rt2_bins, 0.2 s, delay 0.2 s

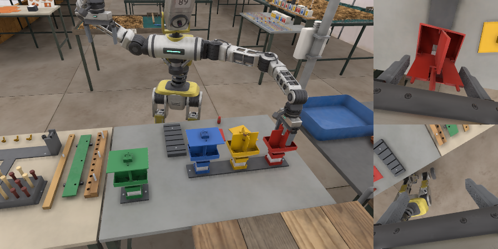R 301 -300 1317, 0 0 -100, 0 -100 0, 110. L 455 572 983, 0 0 -100, -96 -27 0, 96. Base. Camera 1296 199 1651, -79 -8 -61, -12 99 3

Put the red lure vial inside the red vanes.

0 128 128 128 128 128 128 0 128 128 133 128 128 128 32 128 128 128
